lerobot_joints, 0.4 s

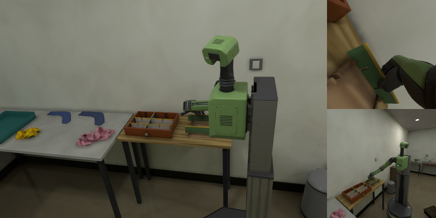R joints -5 49 90 -107 70, 284 -580 68, -51 -16 -85, 10 -99 12, 0, tips 15 39 124, 25 53 125, 6 54 125, -10 38 61. Torso joints 716. Base. Camera -47 1046 1068, 33 -82 -48, -94 -30 -12
{"j1.pos": -5.1, "j2.pos": 48.7, "j3.pos": 90.1, "j4.pos": -107.1, "j5.pos": 69.8, "grip.pos": 0, "thumb_x.pos": 15.0, "thumb_y.pos": 38.9, "thumb_z.pos": 123.7, "index_x.pos": 24.6, "index_y.pos": 53.4, "index_z.pos": 125.0, "middle_x.pos": 6.3, "middle_y.pos": 54.0, "middle_z.pos": 124.6, "ring_x.pos": -10.1, "ring_y.pos": 38.3, "ring_z.pos": 61.3, "t1.pos": 715.6, "forward.pos": 0.0, "left.pos": 0.0, "turn_left.pos": 0.0}

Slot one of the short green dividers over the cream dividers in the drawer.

{"j1.pos": -2.9, "j2.pos": 51.2, "j3.pos": 98.5, "j4.pos": -111.4, "j5.pos": 61.6, "grip.pos": 0, "thumb_x.pos": 16.9, "thumb_y.pos": 56.9, "thumb_z.pos": 116.7, "index_x.pos": 21.8, "index_y.pos": 43.7, "index_z.pos": 121.1, "middle_x.pos": 5.6, "middle_y.pos": 45.5, "middle_z.pos": 120.4, "ring_x.pos": -10.1, "ring_y.pos": 38.3, "ring_z.pos": 61.4, "t1.pos": 715.6, "forward.pos": 0.0, "left.pos": 0.0, "turn_left.pos": 0.0}
